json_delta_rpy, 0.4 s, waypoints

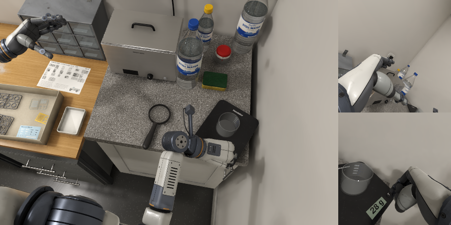R 343 -476 68, 16 -33 -93, -5 -94 33, 0, tips 21 44 80, 18 46 124, 6 44 74, -10 40 66, -22 39 60. L 532 87 295, -2 -100 -5, -95 3 -30, 96, tips 15 12 123, 21 -106 124, 4 -106 125, -13 -107 122, -28 -104 102. Camera 79 -334 846, 43 7 -90, 17 -99 0

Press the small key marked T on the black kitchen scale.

{"right": {"position": {"x": -9.0, "y": -5.0, "z": -17.2}, "rotation": {"roll": -0.4, "pitch": 5.4, "yaw": 3.6}, "thumb": {"thumb_x": -0.3, "thumb_y": 0.9, "thumb_z": -0.5}, "index": {"index_x": -0.2, "index_y": 1.3, "index_z": 0.9}, "middle": {"middle_x": 0.0, "middle_y": 0.0, "middle_z": -0.1}, "ring": {"ring_x": 0.0, "ring_y": 0.0, "ring_z": -0.1}, "little": {"little_x": 0.0, "little_y": 0.0, "little_z": -0.1}}, "left": {"position": {"x": -0.2, "y": -0.2, "z": 0.4}}}
